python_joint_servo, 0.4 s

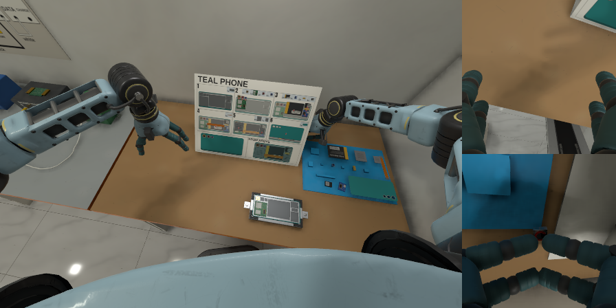R joints 75 52 -111 65 102 -40 -72, 560 -374 28, 25 14 -96, 14 97 18, 3, tips 19 -8 109, 19 10 110, -19 6 108, -19 -7 108. L joints 70 44 -77 105 -104 93 -31, 462 160 189, 0 0 -100, 0 -100 0, 112, tips 19 66 131, 19 -66 131, -19 -66 131, -19 66 131. Torso joints 781. Base. Camera 122 -9 665, 51 -6 -86, -11 -99 0
right.servo_j([1.303, 0.907, -1.937, 1.137, 1.786, -0.704, -1.253])
right.gripper.move(0.003)
right.move_thumb(0.019, -0.008, 0.109)
right.move_index(0.019, 0.010, 0.110)
right.move_middle(-0.019, 0.006, 0.108)
right.move_ring(-0.019, -0.007, 0.108)
left.servo_j([1.228, 0.765, -1.340, 1.825, -1.816, 1.618, -0.546])
left.gripper.move(0.112)
left.move_thumb(0.019, 0.066, 0.131)
left.move_index(0.019, -0.066, 0.131)
left.move_middle(-0.019, -0.066, 0.131)
left.move_ring(-0.019, 0.066, 0.131)
torso.move(0.781)
base.move(0.000, 0.000, 0.000)

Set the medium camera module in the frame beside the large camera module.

right.servo_j([1.310, 1.005, -1.930, 1.206, 1.782, -0.709, -1.292])
right.gripper.move(0.000)
right.move_thumb(0.019, -0.006, 0.107)
right.move_index(0.019, 0.005, 0.106)
right.move_middle(-0.019, 0.003, 0.105)
right.move_ring(-0.019, -0.004, 0.106)
left.servo_j([1.228, 0.765, -1.340, 1.827, -1.816, 1.618, -0.545])
